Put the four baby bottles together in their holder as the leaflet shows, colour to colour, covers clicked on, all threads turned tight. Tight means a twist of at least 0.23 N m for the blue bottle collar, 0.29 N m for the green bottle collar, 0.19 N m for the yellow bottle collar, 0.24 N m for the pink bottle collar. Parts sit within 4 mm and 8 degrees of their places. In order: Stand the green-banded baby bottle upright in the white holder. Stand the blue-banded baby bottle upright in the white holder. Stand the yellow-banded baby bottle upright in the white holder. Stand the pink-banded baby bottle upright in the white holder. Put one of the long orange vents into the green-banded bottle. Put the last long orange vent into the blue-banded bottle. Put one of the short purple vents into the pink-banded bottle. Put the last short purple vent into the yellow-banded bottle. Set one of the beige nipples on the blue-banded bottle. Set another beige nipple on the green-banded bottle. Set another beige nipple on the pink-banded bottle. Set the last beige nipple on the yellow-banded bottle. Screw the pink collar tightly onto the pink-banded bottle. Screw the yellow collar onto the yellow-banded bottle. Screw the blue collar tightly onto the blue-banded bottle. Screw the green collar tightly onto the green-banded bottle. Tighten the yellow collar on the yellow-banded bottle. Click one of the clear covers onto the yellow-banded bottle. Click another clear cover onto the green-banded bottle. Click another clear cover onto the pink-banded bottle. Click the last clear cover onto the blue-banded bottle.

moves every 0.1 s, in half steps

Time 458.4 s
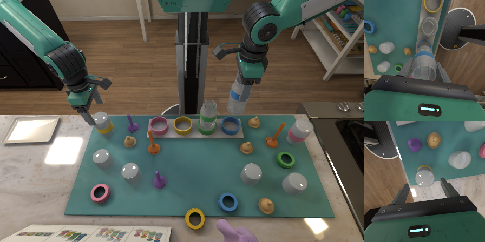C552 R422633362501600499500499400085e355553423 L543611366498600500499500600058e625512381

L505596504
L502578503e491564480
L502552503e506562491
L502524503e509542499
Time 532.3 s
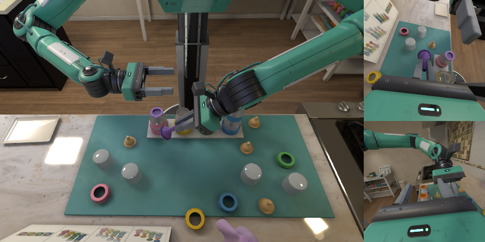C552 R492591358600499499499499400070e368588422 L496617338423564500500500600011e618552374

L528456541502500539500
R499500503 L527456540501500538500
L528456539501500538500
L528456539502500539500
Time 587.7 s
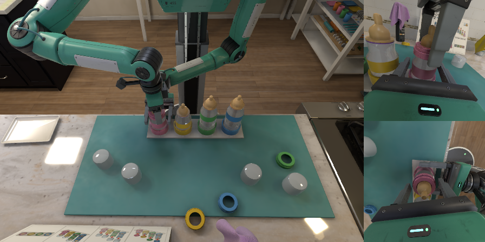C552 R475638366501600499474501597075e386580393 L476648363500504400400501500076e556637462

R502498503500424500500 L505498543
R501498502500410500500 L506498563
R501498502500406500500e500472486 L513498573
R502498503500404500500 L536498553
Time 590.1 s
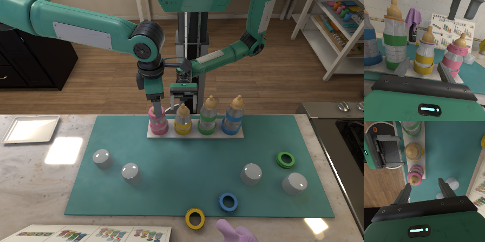C552 R480617355501600496518496402075e390548379 L499648377500504400400501500076e580637475

R526528434492464503504
R528532438493464504500
R528532438493464504500
R527532436493464504500
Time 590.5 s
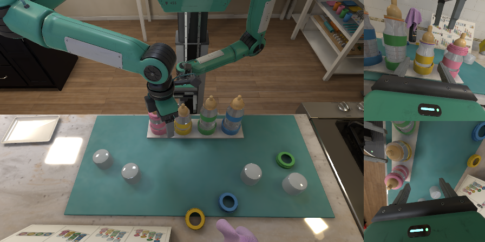C552 R486623341500600491544492411079e400550374 L499648377500504400400501500076e580637475

R527532436492464503500
R527532436493464504500
R526532434493464504500
R527530436493464504500
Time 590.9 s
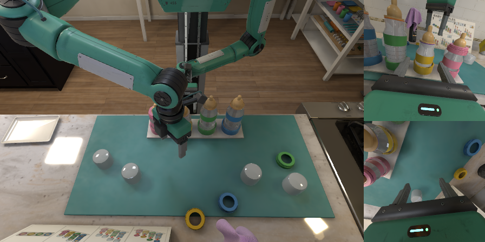C552 R492631326499599487567491426079e410553370 L500648377500504400400501500076e580637475

R527530436492464506500
R527532436492464506500
R527532436493464507500
R527532436493464507500
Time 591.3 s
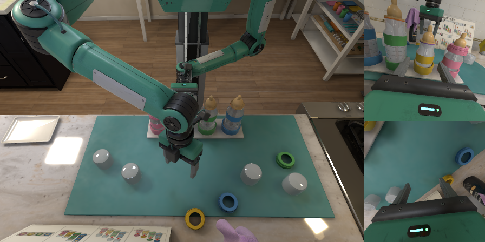C552 R498638312499598482585491448079e421556366 L500648378500504400400501500076e580637475

R527530436493464507500
R527530436494464509500
R527530436494464509500
R525530437493466507500
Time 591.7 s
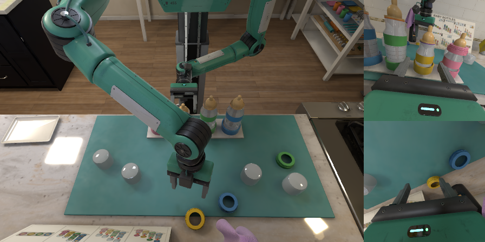C552 R504645297499597478596495473079e436561365 L500648377500504400400501500076e580637475

R523528444493468507500
R519520456494474506500
R513514469496482505500
R505506487
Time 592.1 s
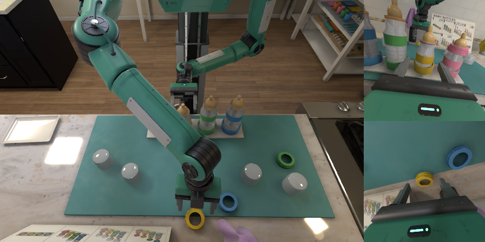C552 R509650287499597474600499492079e449565365 L500648377500504400400501500076e580637475

R501500497498498501500
hold
R499498503
hold
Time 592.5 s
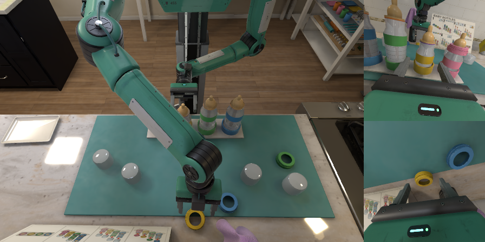C552 R509650287499596474600500493079e450565365 L500648378500504400400501500076e580637475

hold
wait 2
L499500503
R498496504 L497500502
hold
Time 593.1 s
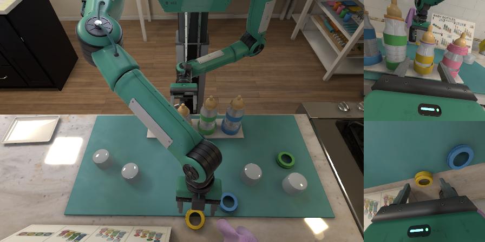C552 R509650287499596474600500493079e450565365 L499648378500504400400501500076e580637475

hold
hold
R497512495500496500500 L501498502
R493526490499490498500
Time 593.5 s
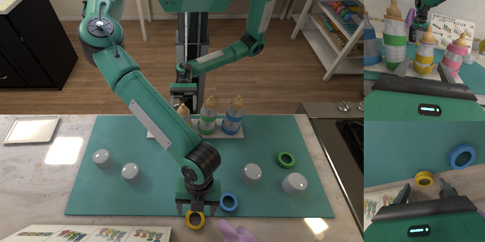C552 R508652286499596474600500496079e450566366 L499648378500504400400501500076e580637475

R496532491499490498500
R497532492
R499526496500498500500
R499516498
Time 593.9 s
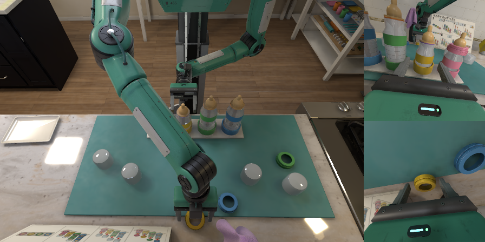C552 R508659284501597474600499499079e455571367 L499648377500504400400501500076e580637475

hold
hold
R499498503
R499498503500500500472
hold
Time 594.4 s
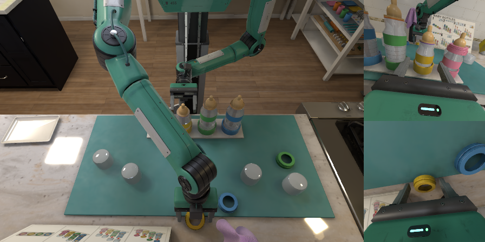C552 R508660283501596474600499499077e456572368 L499648377500504400400501500076e580637475

hold
R499498503
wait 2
R499498503500500500490
hold
R499496503
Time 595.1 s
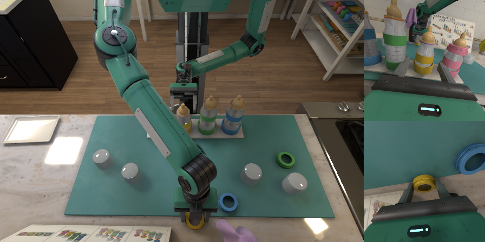C552 R508660283501597474600499499058e456572368 L499648377500504400400501500076e580637475

R498480508497500499500
R497466514493500500500
R493470529488500501500
R492484546484500501500
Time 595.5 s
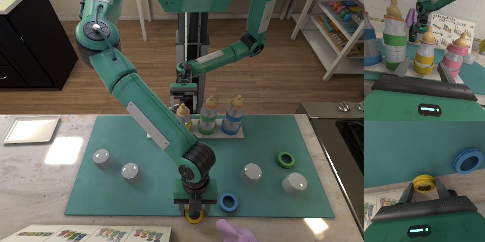C552 R507655287500595467600499499058e447567366 L499648377500504400400501500076e580637475

R490492553481500501500
R491498554481500501500
R495508549483500500500
R496516541486500500500
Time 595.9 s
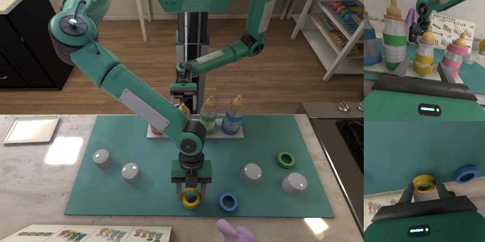C552 R505656298501589455600499499058e434564366 L499648378500504400400501500076e580637475

R497520524
R498518511497500499500
R499510503
R501502502500500500521
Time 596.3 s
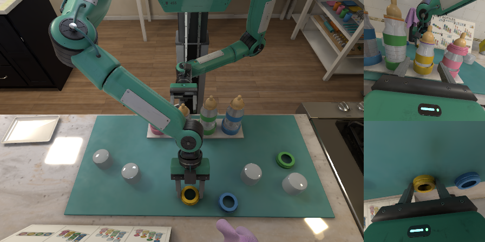C552 R504659300501588453600499499058e433566366 L499648377500504400400501500076e580637475

R501498502
hold
hold
R498494501
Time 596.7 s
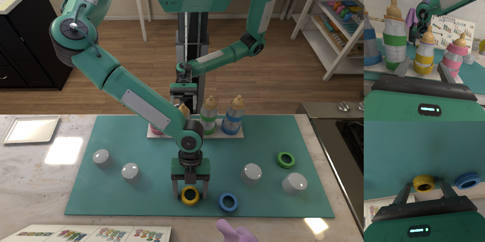C552 R505659300501588453600499499079e433566366 L499648377500504400400501500076e580637475

R500480500
R501468502503500501500
R502466503509500499500
R499472503516500499500
